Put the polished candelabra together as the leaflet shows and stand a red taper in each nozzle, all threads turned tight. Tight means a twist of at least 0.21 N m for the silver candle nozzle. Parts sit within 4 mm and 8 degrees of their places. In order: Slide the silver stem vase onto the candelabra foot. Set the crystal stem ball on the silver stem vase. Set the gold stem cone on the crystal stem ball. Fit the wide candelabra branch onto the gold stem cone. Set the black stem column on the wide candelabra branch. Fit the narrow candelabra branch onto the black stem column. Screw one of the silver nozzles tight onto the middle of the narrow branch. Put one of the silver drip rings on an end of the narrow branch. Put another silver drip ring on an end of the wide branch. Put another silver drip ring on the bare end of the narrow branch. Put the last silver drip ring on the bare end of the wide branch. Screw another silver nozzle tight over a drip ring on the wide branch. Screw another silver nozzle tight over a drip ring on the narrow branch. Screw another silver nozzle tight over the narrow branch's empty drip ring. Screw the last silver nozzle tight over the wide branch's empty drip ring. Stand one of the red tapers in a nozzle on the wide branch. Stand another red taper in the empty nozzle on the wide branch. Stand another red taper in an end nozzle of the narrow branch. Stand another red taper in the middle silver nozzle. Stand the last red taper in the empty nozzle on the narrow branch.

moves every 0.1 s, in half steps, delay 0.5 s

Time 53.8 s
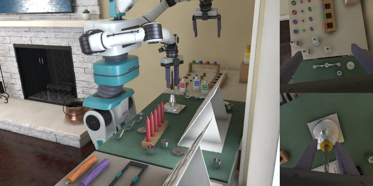C519 R540627624500600500582500557045e513541557 L599565676516592536591500460128e546508714

R486426480507510506500
R478460466506508504500
R462502452506510504500
R450536440507512506500
R443556436510512506500
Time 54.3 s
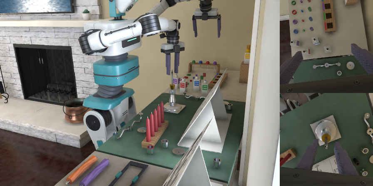C519 R540605624498600505587500550042e509530553 L599565676516592536591500460128e546508714

R442562439509512505500
R441562440509512505500
R439564440509512505500e438534421
R439564440509512505500
R439562440509512505500
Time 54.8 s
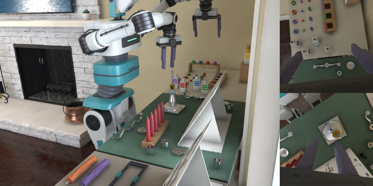C519 R532598613495599512591500541042e502528538 L599565676516592536591500460128e546508714

R441560440509514505500
R438560439508514503500
R438558439510512502500
R438558439510512502500
R438558439508512503500
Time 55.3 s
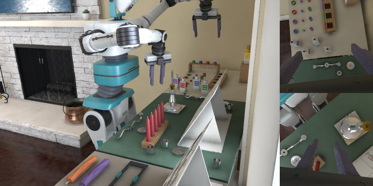C519 R515615597493597522595500530042e486539515 L599565676516592536591500460128e546508714

R436556439508512503500e375522479
R437556441510514502500e378516494
R442554443510512502500e389514504
R455544455505510502500e417506506
R468532469503506501500
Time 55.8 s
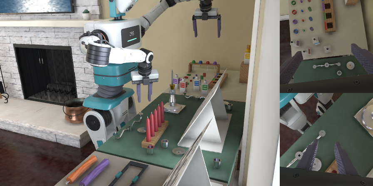C519 R498632580495594533598499517042e457552499 L599565676516592536591500460128e546508714

R484516485
R496504495500502500500
hold
hold
hold
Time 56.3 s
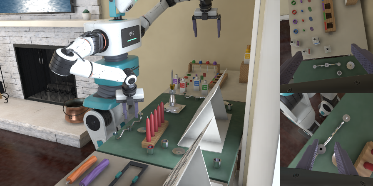C519 R482647565498591541600500506042e426556498 L599565676516592536591500460128e546508714

hold
R502500499
R503500501
hold
hold
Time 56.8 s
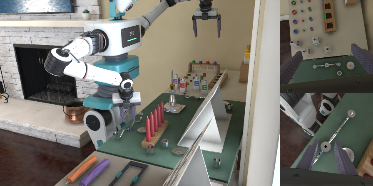C519 R479649563499591542600500504042e422556498 L599565676516592536591500460128e546507714

hold
R499524498501500502500
R499548498
R500554500
R500546500
R500526500
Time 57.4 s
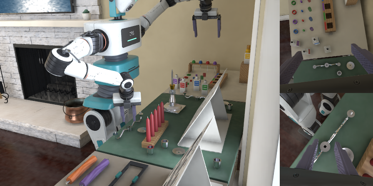C519 R480649563498591542600500504042e423556498 L599565676516592536591500460128e546507714

hold
hold
R500498500500500500479
hold
R500500500
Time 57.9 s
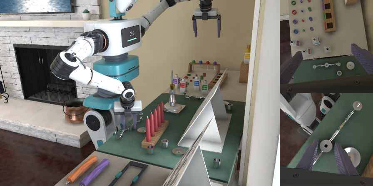C519 R480660563497590543600501504042e428560498 L599565676516592536591500460128e546507714

hold
hold
hold
hold
hold
hold
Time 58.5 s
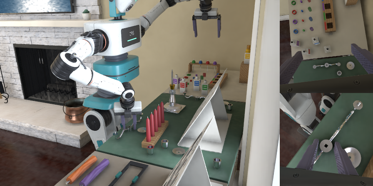C519 R480660563498590543600501504032e429560498 L599565676516592536591500460128e546507714

hold
R497500499
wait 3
R500478500
R504454503
R514434516
R524422528500500500500
R535418537
R541418545e552478493
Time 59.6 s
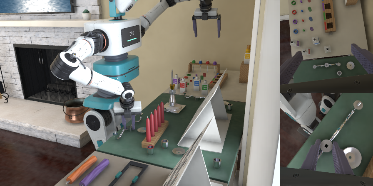C519 R480660563498590543600500504031e428560498 L599565676516592536591500460128e546507714

R543420548e564472494
R545422549e569474501
R547426553e577470504
R550426554e582466510
R552428553502502499500e578466514
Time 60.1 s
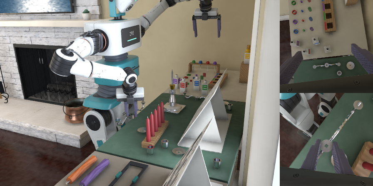C519 R484642568498591542600500504031e429556497 L599565676516592536591500460128e546507714

R552432555e579462522
R553434557
R556434558
R559438560
R560444562
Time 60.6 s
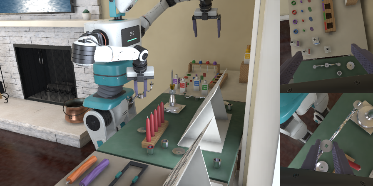C519 R497621582498591542600501504031e450547498 L599565676516592536591500460128e546508714

R563448563e569464552
R563452563
R566460566
R569470567
R566490566
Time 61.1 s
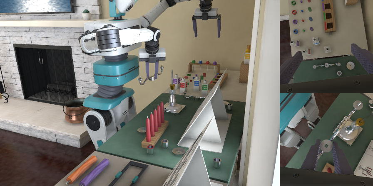C519 R512603598498591542600501504031e473537507 L599565676516592536591500460128e546508714

R560512558
R542528538
R521536517
R506524504
R500508500
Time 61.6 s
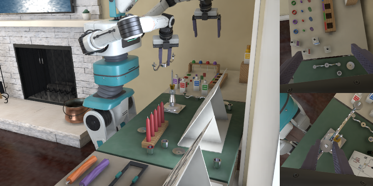C519 R531591616497591542600501504031e492530524 L599565676516592536591500460128e546508714

hold
hold
hold
R502504499
R502508499
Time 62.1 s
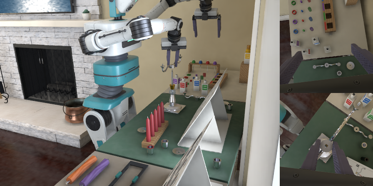C519 R540597625498590543600500504031e501533533 L599565676516592536591500460128e546508714

R500510500
R500510500
R500510500e499498498
R500510500
R499510498
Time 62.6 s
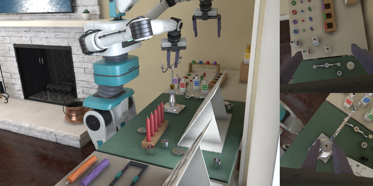C519 R540598625498591542600500503031e501534533 L599565676516592536591500460128e546508714

R499510498
R500510500
R500510500
R500510500
R500510500
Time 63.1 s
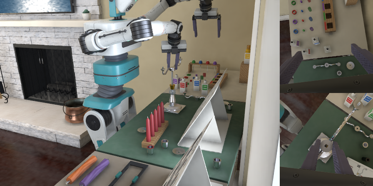C519 R540601625498591542600500504031e501534533 L599565676516592536591500460128e546507714

hold
hold
hold
R499522498
R499544498
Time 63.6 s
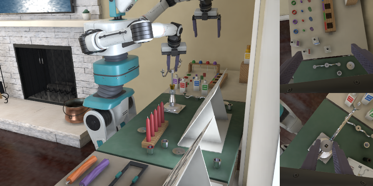C519 R540604625498590543600500503031e502536533 L599565676516592536591500460128e546507714

R499558498
R499560498500500500500
R499554498
R499544498
R499526498
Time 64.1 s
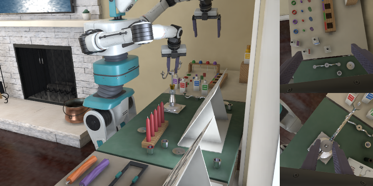C519 R540607625498590543600500503031e502537533 L599565676516592536591500460128e546507714

hold
hold
R499500498500500500515
hold
hold
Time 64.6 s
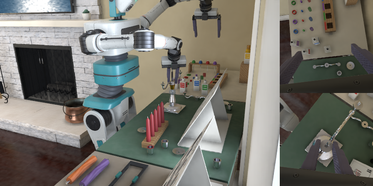C519 R540621625499590543600500503031e503545533 L599565676516592536591500460128e546507714

hold
R500500500
hold
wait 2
R500480491 L502512495500508500460
R501460479 L506524490500518500460
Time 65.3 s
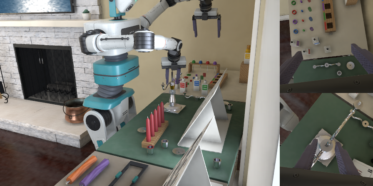C519 R540622625499590543600500503046e503546533 L599565676516592536591500460128e546507714

R499452470 L510536484500526500460
R496454460497502499500e477470475 L513544481498532501460
R488456442496502500500e466466465 L515546480498536501460
R479460423494502501500e454472453 L515548480500538500460e511530515
R472466412494502501500e444480447 L512548479500536500460e515538517
R468474409494502501500e436482444 L511548477498536501472
R464482409494502501500 L511548477498536501500
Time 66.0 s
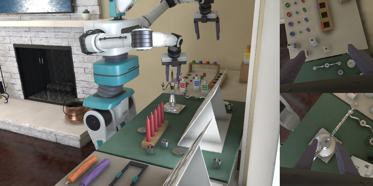C519 R540615621499590543600500503046e501542530 L601570674520592534586500449101e547509715

R458488407492502502500 L510546475498536501500e512538512
R456496406492502502500 L510546473500536500500e512540512
R455502409494502501500 L510548473500536500500e509528509
R451510410495502503500 L507546472498536501500e505520506
R449514411493502503500 L504546471498536501500
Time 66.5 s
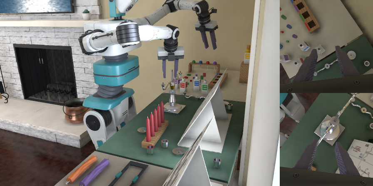C519 R534605600500592538600499501046e486535516 L604583668530592524563500422048e550517718

R448518414492502502500 L504546471500536500500
R447520416492502502500 L506546471500536500500
R446522419492502502500 L503546470498536501500
R451522424494502501500e421514491 L503544470498536501500
R460516439496502502500 L503544468500536500500
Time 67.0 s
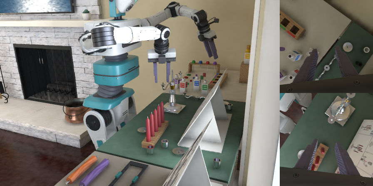C519 R522604574501594533600499498046e464536503 L607596661535593512532500405046e553525721

R475506456 L502544466500536500500
R487502477498500501500 L499544465499536503500
L497542466501536502500
R500500500498500501500 L497540466500536500500e509508487
L496540464498536501500
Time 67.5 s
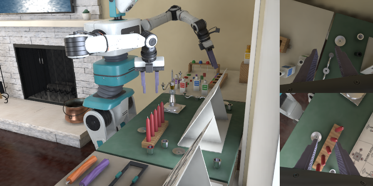C519 R507609552501596527600500496046e440542497 L608609652537593499498500400046e555531721

L494540463498536501500
L494540463500536500500
L494538463500536500500
L493538461500538500500
L490538460500538500500
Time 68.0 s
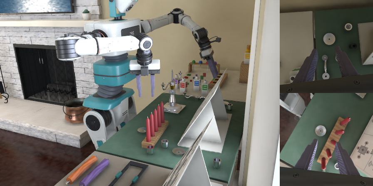C519 R503610546501597526600500495046e434543497 L608621643533593487463500407046e558535717

L488538461501536502500
L488536461501536502500
L488534459500536500500
L486532460500534500500
L485530463500534500500
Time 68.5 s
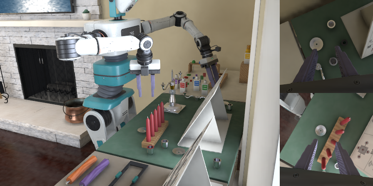C519 R503610546501597526600500495046e434543497 L606632632526594477433500426046e561540712

L488524470500528500500
L491518482500518500500e505510482
L497510493500508500500e501498493
hold
L500500500
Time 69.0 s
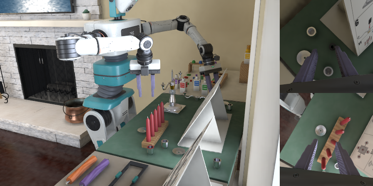C519 R504610546501597526600500495046e434543497 L602642621516594470412500453046e565547704

L500500500500500500500
L500504500
L500522500
L500540500
L500546500
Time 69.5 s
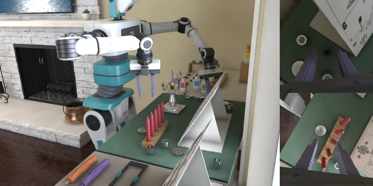C519 R503610546501597526600500495046e434543497 L600647617511594468406500466046e566549700

L500542500
L500524500
hold
L500500500
L500500500500500500469
hold
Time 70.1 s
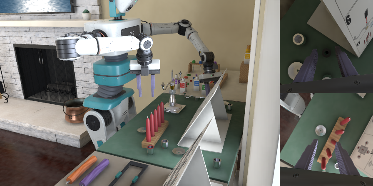C519 R504610546501597526600500495046e434543497 L600654617511594468406500467046e566553698

hold
hold
hold
hold
hold
hold
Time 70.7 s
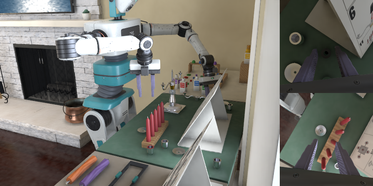C519 R504610546501597526600500495046e434543497 L600657617511594468406500467038e566555697

L500476500
L497452504
L485432511500504500500
L472420520498508501500
L458412524500516500500
L448410525501526502500e478458552
L441410521501532502500e477462549
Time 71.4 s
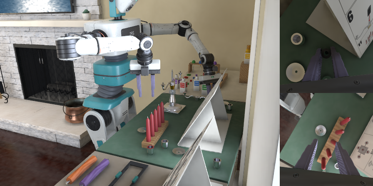C519 R504610546501597526600500495046e434543497 L600653617511594468406500467023e566554698

L436414519501532502500e475466545
L431418517501532502500
L427420514501534502500
L423422510501534502500
L417426506501532502500
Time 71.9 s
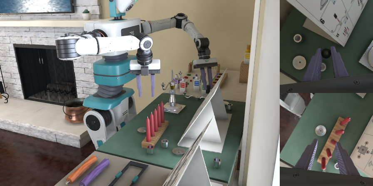C519 R504610546501597526600500495046e434543497 L590630622507594466402500481023e562543711

L411434500501532502500
L407440495501532502500
L405448492501532502500e497474493
L407458486501530502500e500470487
L424476485501522502500e504478480
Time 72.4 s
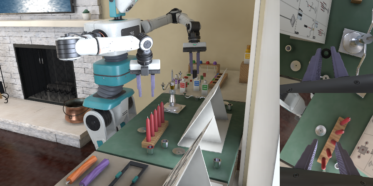C519 R504610546501597526600500495046e434543497 L570608627497594466401501512023e555536722

L448494487499514503500e505488482
L473500490
hold
hold
L500500500500500500500
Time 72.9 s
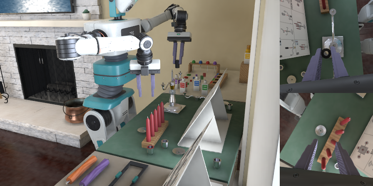C519 R503610546501597526600500495046e434543497 L545593625487594469408501539023e553529722

hold
L499506498
L499514498
L499520498
L502520499
L500518500
L500520500
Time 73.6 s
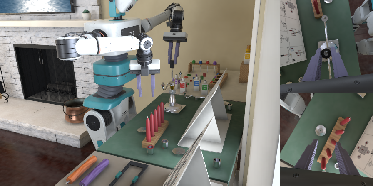C519 R503610546501597526600500495046e434543497 L540593623485594469410500543023e554527719

L500524500
L500530500
L502544499
L502552499
L502550499
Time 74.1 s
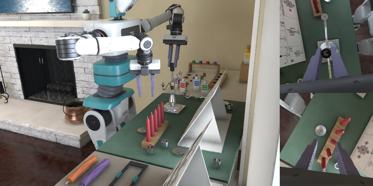C519 R504610546501597526600500495046e434543497 L540598623485594469410500543023e555529719

L500542500502500499500e507508492
L500524500
hold
hold
L500500500500500500515
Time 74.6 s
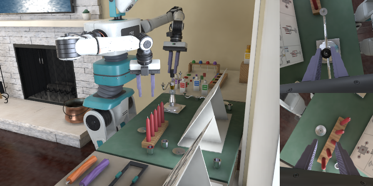C519 R503610546501597526600500495046e434543497 L540608623485594469410500543023e557533718

hold
hold
hold
hold
hold
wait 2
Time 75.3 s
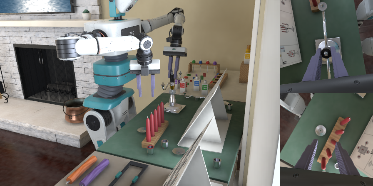C519 R503610546501597526600500495046e434543497 L540614623485594470410500543023e558534717

L500476500
L500452500500502500516
L504444503502510499500
L509446509504518498500
L519450526505526497500
L530452541507534497500
L542464551507536497500e489496519
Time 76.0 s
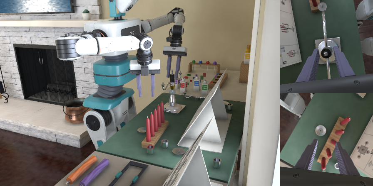C519 R504610546501597526600500495046e434543497 L540612623485594469410500543038e557534717

L550480554506536495500e489500519
L555500556506538493500e492510517
L557516555506538493500e497518512
L555530551506536493500e498516510
L553538546506536493500
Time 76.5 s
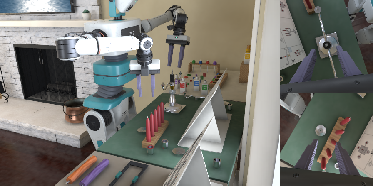C519 R503610546501597526600500495046e434543497 L544597629482595476420500560054e555531720

L550546541506538493500
L548552537505536491500
L547558533504536489500
L542562529502536490500
L538566524502536490500
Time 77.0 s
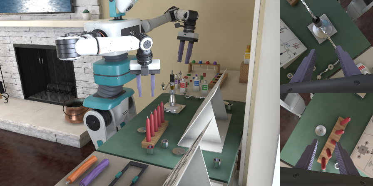C519 R503610546501597526600500495046e434543497 L559598643481597487446501584054e553533725

L536568521502538490500
L533568518500538491500
L529570515500536491500e506518495
L524574513500536491500e505516496
L519574509498536492500e505518496
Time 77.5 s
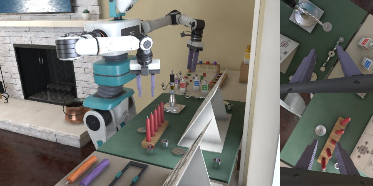C519 R503610546501597526600500495046e434543497 L572613653485599497479500598054e554539725

L518572505498536492500
L515570504498534490500
L508558503497526493500
L503540501497518495500
L502520499499510498500
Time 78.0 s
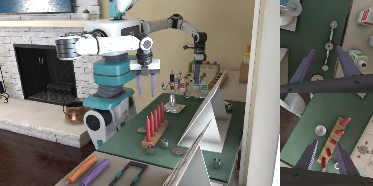C519 R503610546501597526600500495046e434543497 L581633658493600501515500599054e556545723

hold
hold
hold
L499522503
L497546504
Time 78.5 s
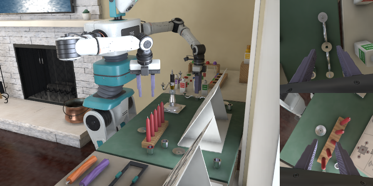C519 R504610546501597526600500495046e434543497 L584650659500600500541500591054e557551722

L498552501
L500542500499500498500
L500524500
hold
L500500500
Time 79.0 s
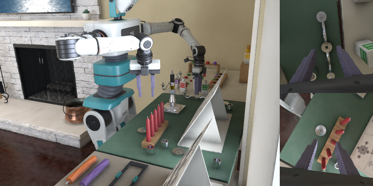C519 R503610546501597526600500495046e434543497 L584652659499600500543500590054e558552721

L500500500500500500467
hold
hold
hold
hold
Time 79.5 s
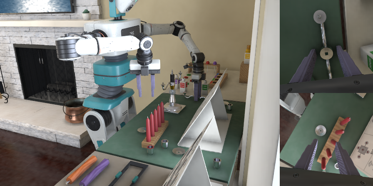C519 R503610546501597526600500495046e434543497 L584661659500600500543500590054e559556719

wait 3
L500476500
L500448500e495472513
L496422500
L491406500
L486398498
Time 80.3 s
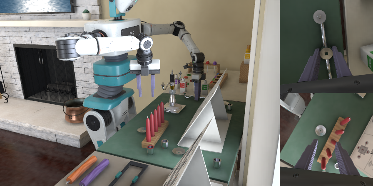C519 R503610546501597526600500495046e434543497 L584661659500600500543500590031e559556719

L480398496
L475400490501502502500
L471402485
L464404479500502500500e494462501
L459408475500504500500
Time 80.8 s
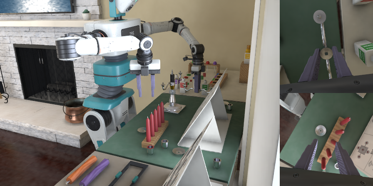C519 R504610546501597526600500495046e434543497 L583646659500600500543500590031e556549724

L453414467
L447422459501502502500
L440434449
L435446442500502500500e515454451
L430460436
